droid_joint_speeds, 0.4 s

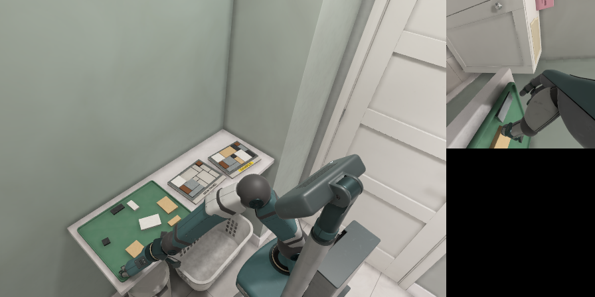R joints -54 26 117 -15 -53, 417 467 42, 62 4 -78, -7 100 0, 45, tips 15 6 124, 15 88 126, 6 44 74. Torso joints 594. Base. Camera -173 604 1109, 55 -52 -65, -64 -76 7

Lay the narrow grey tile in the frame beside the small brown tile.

[-0.01, 0.05, 0.04, -0.17, -0.13, 0.53, 0.000, 0.000, 0.000, 0.000, 0.000, 0.000, 0.000, 0.000, 0.000, 0.000, 0.000, 0.000, 0.000]
